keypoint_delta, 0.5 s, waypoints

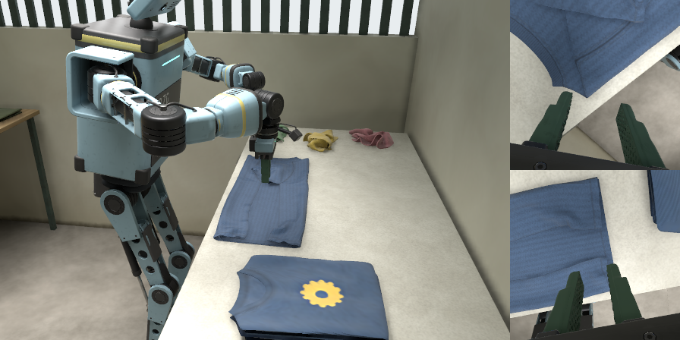R 34 525 1119, 1 100 0, -14 0 -99, 26. L -6 600 1717, -1 100 1, -89 -1 -45, 47. Base. Camera 1540, 0 41 91, 100 0 0

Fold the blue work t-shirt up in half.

R500500500 L502501482501500506506498495 B500500500
